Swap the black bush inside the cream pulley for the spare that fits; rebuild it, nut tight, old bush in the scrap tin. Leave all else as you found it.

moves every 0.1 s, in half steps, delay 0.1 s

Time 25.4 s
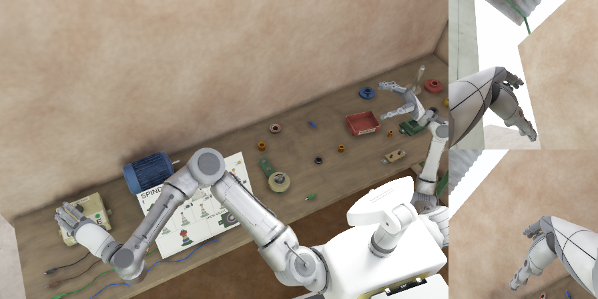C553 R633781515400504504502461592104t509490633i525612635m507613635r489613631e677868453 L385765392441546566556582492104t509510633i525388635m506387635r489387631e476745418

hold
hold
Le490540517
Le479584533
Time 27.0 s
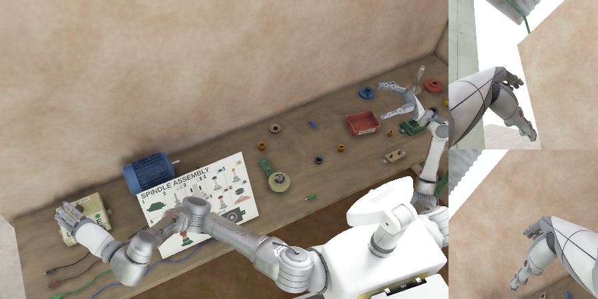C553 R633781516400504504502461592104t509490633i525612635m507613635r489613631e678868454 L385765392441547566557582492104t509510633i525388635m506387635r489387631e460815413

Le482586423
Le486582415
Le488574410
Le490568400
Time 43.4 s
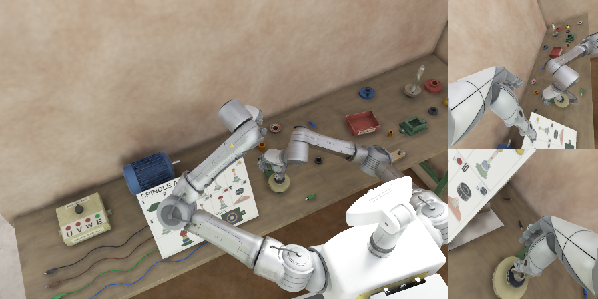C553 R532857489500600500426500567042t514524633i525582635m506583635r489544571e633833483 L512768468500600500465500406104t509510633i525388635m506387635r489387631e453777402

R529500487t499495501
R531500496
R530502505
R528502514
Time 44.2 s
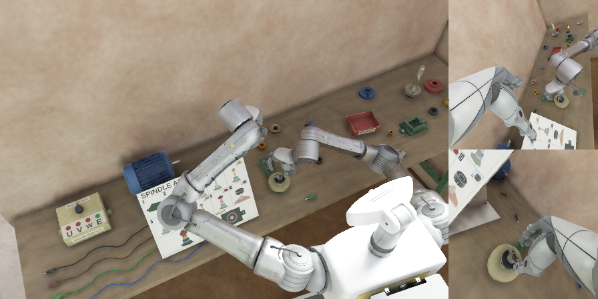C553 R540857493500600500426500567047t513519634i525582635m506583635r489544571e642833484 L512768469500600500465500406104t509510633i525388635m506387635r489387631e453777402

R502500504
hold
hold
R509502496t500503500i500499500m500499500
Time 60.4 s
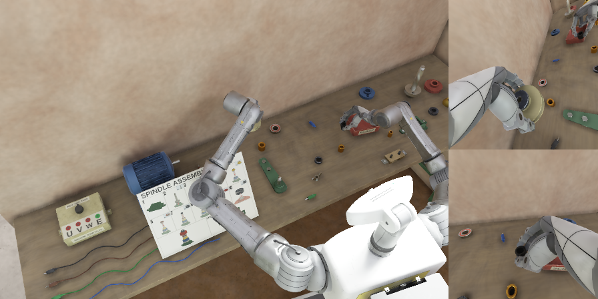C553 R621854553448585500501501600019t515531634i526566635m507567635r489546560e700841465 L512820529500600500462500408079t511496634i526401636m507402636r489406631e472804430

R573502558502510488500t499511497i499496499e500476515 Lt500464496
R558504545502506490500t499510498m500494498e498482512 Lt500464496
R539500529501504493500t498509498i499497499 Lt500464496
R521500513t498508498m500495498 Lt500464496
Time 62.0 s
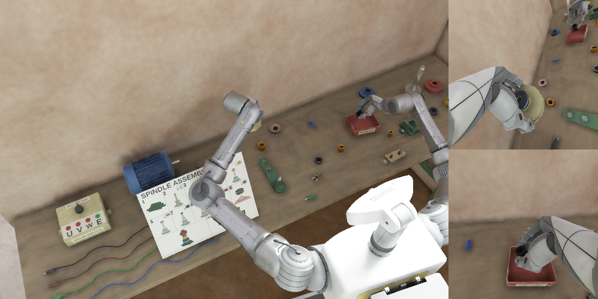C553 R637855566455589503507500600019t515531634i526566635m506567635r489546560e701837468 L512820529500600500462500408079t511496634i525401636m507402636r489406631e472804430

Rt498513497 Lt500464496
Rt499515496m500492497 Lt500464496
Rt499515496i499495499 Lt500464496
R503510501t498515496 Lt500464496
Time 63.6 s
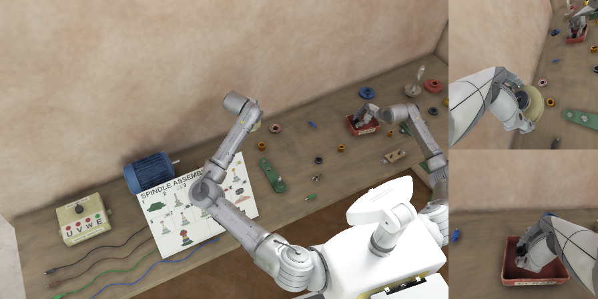C553 R638872569455589504509500600020t515531634i526566635m507567635r489546560e698844465 L512820529500600500462500408079t511497634i525401636m507403635r489406631e472804430

R501504497i499500500m500501500 Lt500464496
Rt500499500i500501500 Lt500464496
R500490496i500502500m500501500 Lt500464496
R498470496t500499500i500502500m500502500 Lt500464496
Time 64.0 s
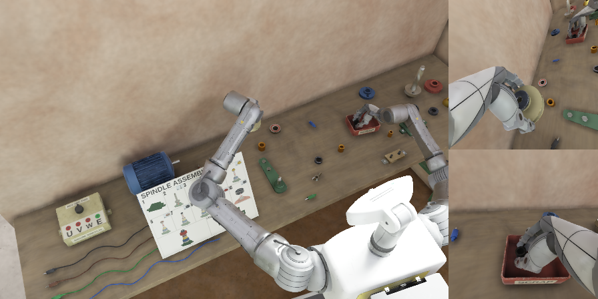C553 R638873569455589504509500600023t515528635i526567636m507569636r489546560e698844465 L512820529500600500462500408079t511497634i525401636m506402635r489406631e472804430

R499450498t499496500i500505500m500505500r500500501 Lt500464496
R499438498t499493500i500510500m500509500r500498505 Lt500464496
R491436484500498496500t499491500i500512500m500511500r500497507 Lt500464496
R476438464502494488500t498490500i500512500m500511500r500497507e507472510 Lt500464496
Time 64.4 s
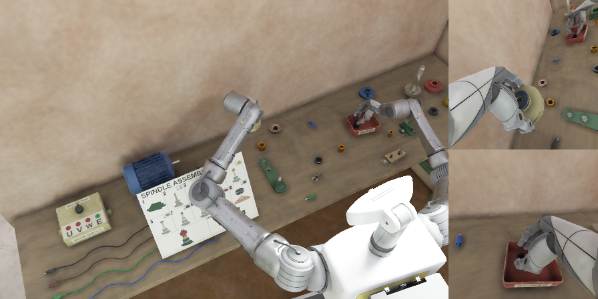C553 R638862569455589504509500600036t514524635i526575636m507576636r489545563e700838468 L512820529500600500462500408079t511497634i525401636m506402635r489406631e472804430

R460456441500490480500t498489500i500511500m500511500r500499506e504478509 Lt500464496
R446478425500488474500t498489500i500511500m500511500e501484508 Lt500464496
R440498415500486470500t499492499i500509499m500509499e496488510 Lt500464496
R436506412499484468500r500500501e488488514 Lt500464496
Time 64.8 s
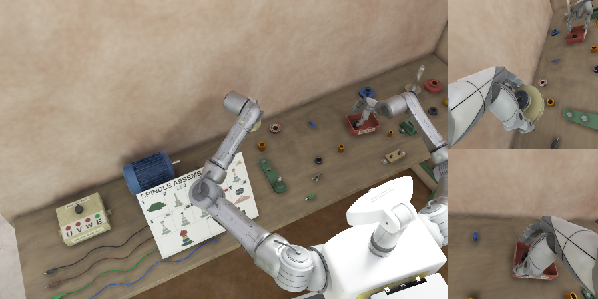C553 R629855556469595502502498600063t512510635i526590636m507590636r489543570e701835469 L512820529500600500462500408079t511497634i525401636m506402635r489406631e472804430

R439508413497484468500m500502500e480488519 Lt500464496
R441506417498486470500i500501500e474488522 Lt500464496
R450504428498488475500e473490523 Lt500464496
R462504447498490481500e476494519 Lt499464496
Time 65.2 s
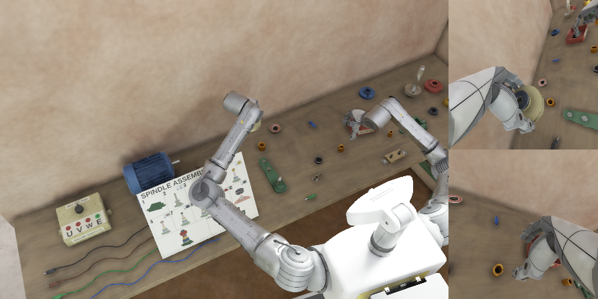C553 R618856539491600501492499600070t512508634i526594635m507594635r489543571e697832472 L512820529500600500462500408079t511497634i525401636m506402635r489406631e472804430

R478504468498492490500 Lt499464496
R489500485498496496500 Lt499464496
Rt500501500 Lt499464496
Lt499464496
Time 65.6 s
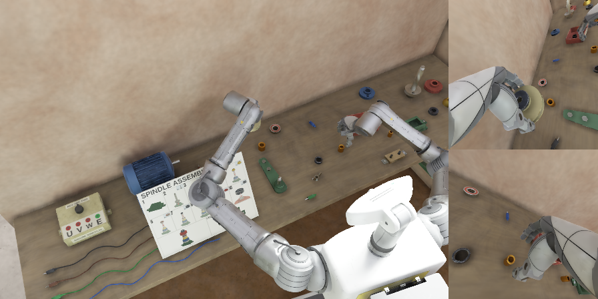C553 R614856533498600500488500599070t512508634i526594635m507594635r489543571e695832474 L512820529500600500462500408079t511497634i525401636m506402635r489406631e472804430

Lt499464496
Lt499464496
Lt499464496
Lt499464496
Lt499464496
R501510497t501504500i500495500m500496500 Lt499464496
R501526497t501508500i500492500m500493500 Lt499464496m501510499
R501538497t502510501i500490501m500490500 Lt499464496
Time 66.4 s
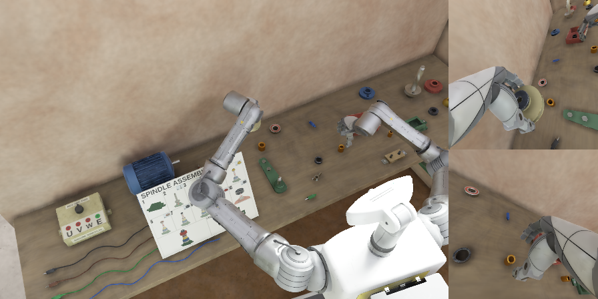C553 R614858533497600499488500599064t512510634i526591635m507591635r489543571e695833473 L512820529500600500462500408079t511497634i525401636m506402635r489406631e472804430

R502544499t502511501i500490501m500490500 Lt499464496
R502546499t502510500i500489500m500489500 Lt499464496
R503548497t502510500i500489500m500489500e498526486 Lt499464496
R501544497t502510500i500489500m500489500 Lt499464496
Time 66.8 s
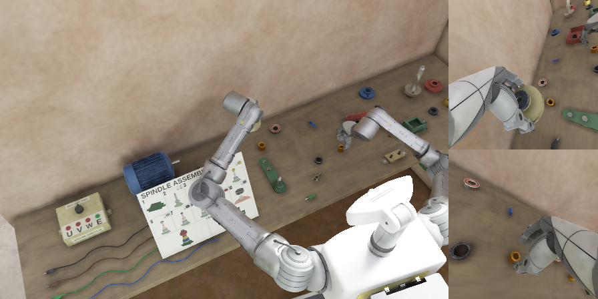C553 R614867534498600499488500599038t514524634i526577636m507578636r489543571e696837470 L512820529500600500462500408079t511497634i525401636m507402635r489406631e472804430

R502540499t502510500i500494500m500495500 Lt499464496
R502528499t501503500i500494500m500495500 Lt499464496
Rt500499499i500498499m500499499 Lt499464496
Rt501510497i499492498m500494498r500501499 Lt499464496
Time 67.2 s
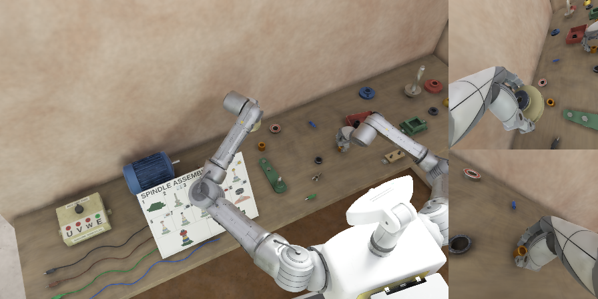C553 R614874534498600499488500599021t515532634i526569636m507569636r489543571e696840469 L512820529500600500462500408079t511497634i525401636m507402635r489406631e472804430

Rt502521493i498490497m500490496r500500497 Lt499464496
Rt502518494i499492497m500492497r500500497 Lt499464496
Rt502520493i498490496m500492496r500500497 Lt499464496
Rt501518494r500500497 Lt499464496
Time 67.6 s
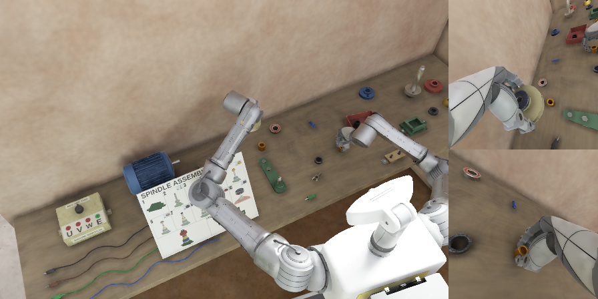C553 R615875534497600499488500599017t516534633i526567635m507568635r489543568e696840469 L512820529500600500462500408079t511497634i525401636m507402635r489406631e472804430

Rt501517494i498490497r500500497 Lt499464496
Rt501518494r500501497 Lt499464496
Rt501518494m499492497r500501497 Lt499464496
R499490498t501517494r500501497 Lt499464496
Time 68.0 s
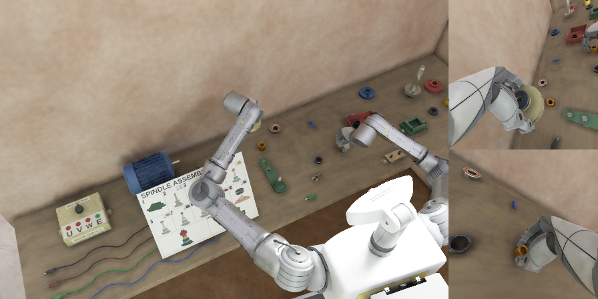C553 R615875534497600499488500599017t516534633i526567635m507568634r489544564e696840469 L512820529500600500462500408079t511497634i525401636m507402635r489406631e472804430

R499470498t501517495i498491497r500501497 Lt499464496
R501450497t501517495 Lt499464496
R500436496t501516495r500501499e494476518 Lt499464496
R492430491500498500500t501519494i499489497m500491497r500501499e489476520 Lt499464496
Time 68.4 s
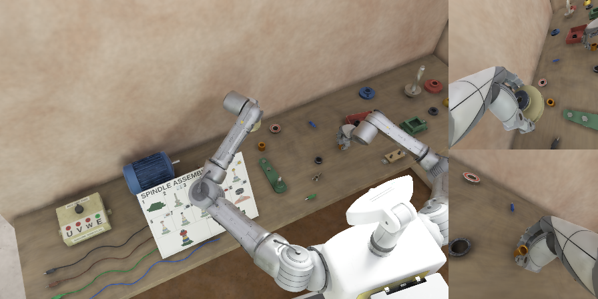C553 R615867534497600500488500599017t516534633i525567635m506568634r489545561e696836471 L512820529500600500462500408079t511497634i525401636m507402635r489406631e472804430

R479432485500494500500t501522492i499488496m500490496 Lt499464496
R459442474500488500500t502524491i498487496m500489495 Lt499464496
R436464458500480500500t501522492i498488496 Lt498464496
R420482445500476500500t501521492i498489496m500490495e450506521 Lt498464496
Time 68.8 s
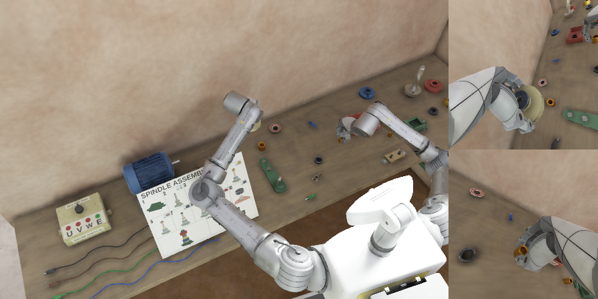C553 R608854530497600500482500598017t516534633i526567635m507567634r489546560e691831476 L512820529500600500462500408079t511497634i525401636m507402635r489406631e472804430

R412494442499474498500t501520493m500490496 Lt498464496
R409498439500472500500t501519493m499491496 Lt498464496
R409500439500472500500t501519494i498490497e438512518 Lt498464496
R411500440501472502500t501519494 Lt498464496m500510499
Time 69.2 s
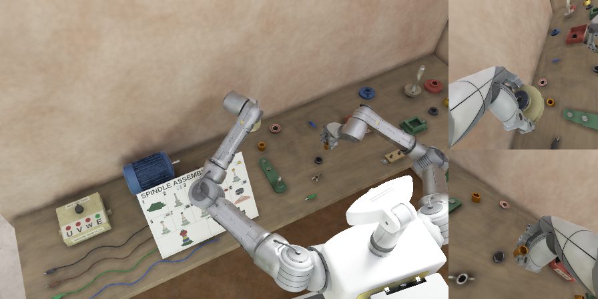C553 R590853518498600499463500593017t516534633i526566635m506567634r489546560e679833480 L512820529500600500462500408079t511497634i525401636m507402635r489406631e472804430

R411500440498474501500t501519494 Lt498464496
R411500440498474501500t501518494e430506514 Lt498464496
R410500441501472502500t501518494e426508510 Lt498464496
R410500441501472502500t501518494m500492497e427506507 Lt498464496
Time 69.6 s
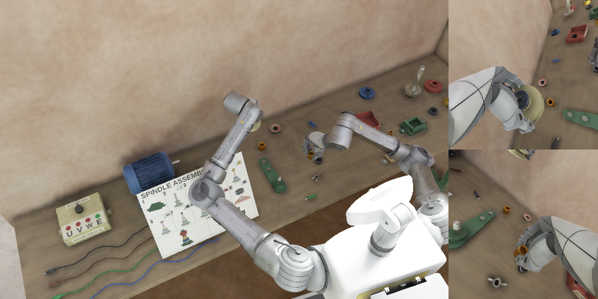C553 R570853506499600499445500584017t516534633i526567635m506567634r489546560e665835483 L512820529500600500462500408079t511497634i525401636m507402635r489406631e472804430

R411498440501472502500t501518494e424502506 Lt498464496
R414500441498474501500t500518494e425502503 Lt498464496
R417500442500474500500t500517494e426500501 Lt498464496
R430500452501478502500t500517494 Lt498464496
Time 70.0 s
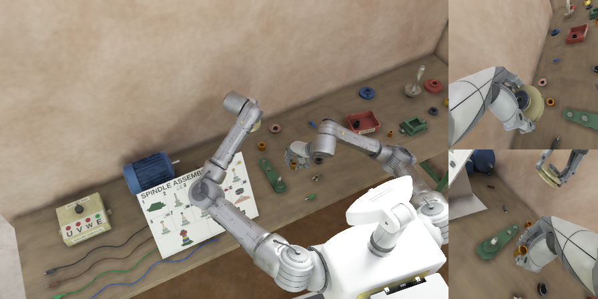C553 R551853494499600498430501571017t516534633i526567635m506567634r489546560e649835484 L512820529500600500462500408079t511497634i525401636m507402635r489406631e472804430

R448500464501484502500t500517495 Lt498464496
R470500476499490503500t500518494m500491496 Lt498464496
R489498489t500518494i497490496 Lt498464496
Rt500518494 Lt498464496i498521500
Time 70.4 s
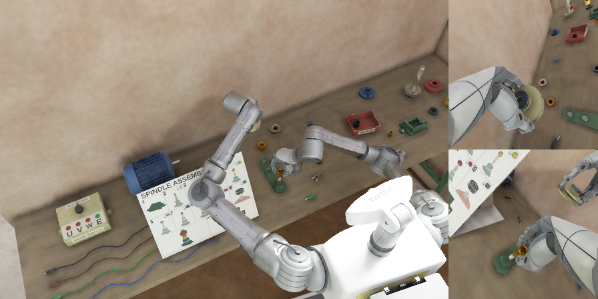C553 R541853487499600498422500563017t516534633i526567635m506567634r489546560e642835484 L512820529500600500462500408079t511497634i525401636m507402635r489406631e472804430

Rt500518494 Lt498464496
Rt501520493i498489496m500491496 Lt498464496
Rt501522492i498488496m500490496 Lt498464496
Rt501523492 Lt498464496
Rt501523492 Lt498464496
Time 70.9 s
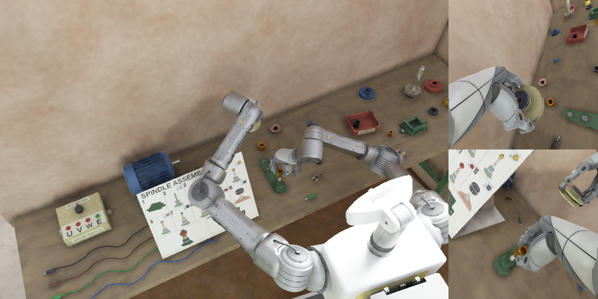C553 R541853487498600498423500563017t516534633i525567635m506567634r489546560e642835483 L512820529500600500462500408079t511497634i525401636m507402635r489406631e472804430

Rt501523492 Lt498464496
Rt500522492 Lt498464496
Rt500521492 Lt498464496
R504502498t500521493 Lt498464496
Rt500520493 Lt498464496
R504500498t500520493 Lt498464496
Rt500520493i499489496 Lt498464496
Rt500520493m500491496 Lt498464496
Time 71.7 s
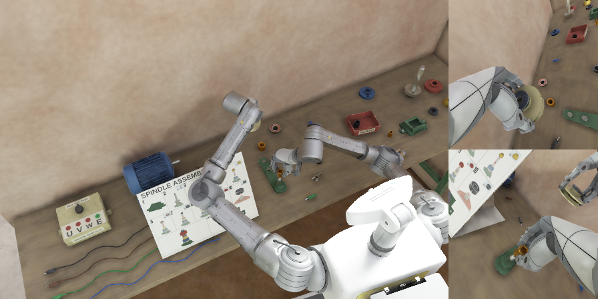C553 R542853487498600498423500563017t516534633i525567635m506567634r489546560e643835483 L512820529500600500462500408079t511497634i525401636m507402635r489406631e472804430

R503502497t499519493 Lt498464496
R503512497t499519494 Lt498464496
R503524497501500502500t499519494i498490497 Lt498464496
R503528497t499520493e507522491 Lt498464496
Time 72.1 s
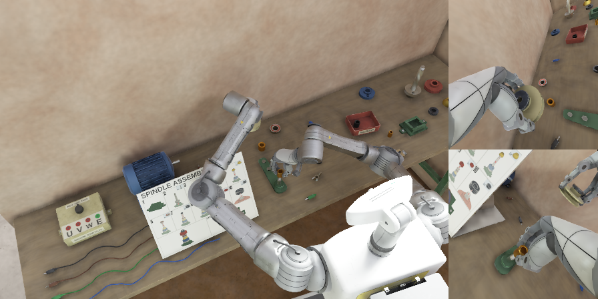C553 R542855487498600498423500563017t516534633i526567635m506567634r489546560e644836483 L512820529500600500462500408079t511497634i525401636m507402635r489406631e472804430

R503530497t499520493e504522490 Lt498464496
R501530497t499520493 Lt498464496
R501528497t499520493 Lt498464496
R503528497t499520493i498489496 Lt498464496
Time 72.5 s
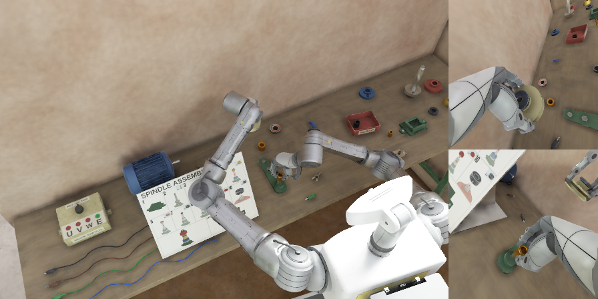C553 R542861487498600498423499563017t516534633i526567635m506567634r489546560e645840481 L512820529500600500462500408079t511497634i525401636m507402635r489406631e472804430

R503528497t499520493 Lt498464496
R501528497t499520493m500490496 Lt498464496
R503526497t499520493 Lt498464496
R503516497t499520493 Lt498464496
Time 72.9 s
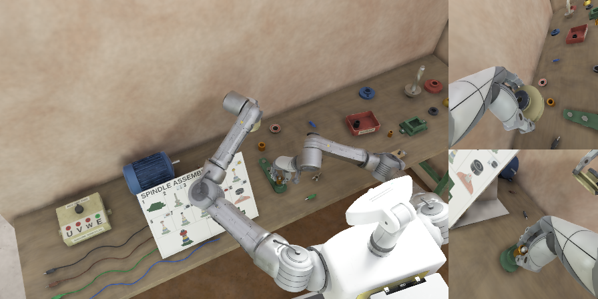C553 R542867487498600498423499563017t516534633i526567635m507567634r489546560e646843480 L512820529500600500462500408079t511497634i525401636m507402635r489406631e472804430

Rt499520493 Lt498464496
Rt499520493 Lt498464496
Rt499520493 Lt498464496
Rt499520493 Lt498464496
Rt499520493 Lt498464496
Rt499515496i498492498m500492497 Lt498464496
Rt500505499i499497499m500497499 Lt498464496
Rt500499500i500501500m500501500 Lt498464496
Lt498464496
Rt500499500 Lt498464496
Ri500501500m500501500 Lt498464496
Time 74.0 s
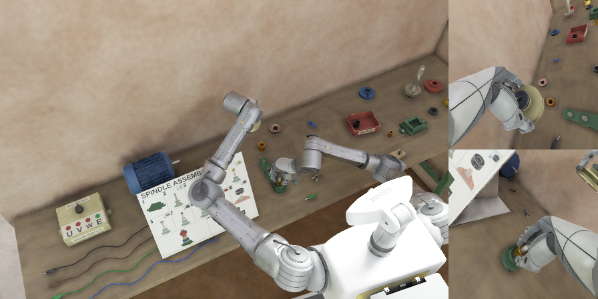C553 R542868487498600498423499563022t516532634i527569635m507570635r489546560e646843480 L512820529500600500462500408079t511497634i525401636m507402635r489406631e472804430

Rt500497500i500503500m500503500 Lt498464496
Rt499493500i500508500m500507500r500499503 Lt498464496
Rt499494500i499507500m500507500r500498506 Lt498464496
Ri499504500m500504500r500497507 Lt498464496
R502496499r500499506 Lt498464496
R502480499r500500505e493496503 Lt498464496
